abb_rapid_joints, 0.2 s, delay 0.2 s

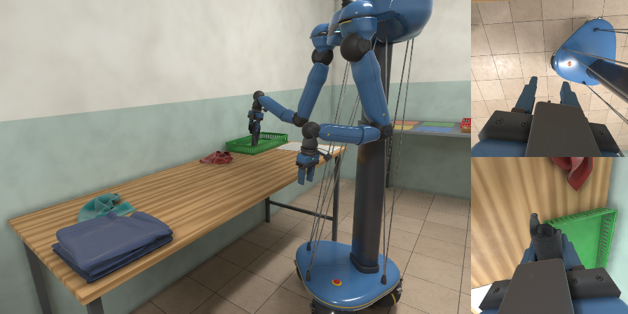R joints 38 14 108 0 -108 -89, 448 -500 188, 18 -14 -97, 75 -61 23, 40. L joints 11 -28 128 7 -97 -64, 273 225 73, 7 -11 -99, -81 -58 1, 45. Torso joints 749. Base. Camera 565 1399 505, 1 -97 -26, -100 1 -5
T_ROB_R: MoveAbsJ [37.7,14.1,107.6,0.2,-108.4,-88.5], vmax, fine, tool0;
T_ROB_R: g_MoveTo 40.3;
T_ROB_L: MoveAbsJ [10.6,-28.1,128.3,6.8,-97.5,-63.9], vmax, fine, tool0;
T_ROB_L: g_MoveTo 45.2;
Set_torso [748.7];
Set_base [0.0,0.0,0.0];

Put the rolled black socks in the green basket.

T_ROB_R: MoveAbsJ [41.2,20.0,99.8,0.4,-105.5,-91.2], vmax, fine, tool0;
T_ROB_R: g_MoveTo 40.1;
Set_base [-0.1,0.0,0.0];
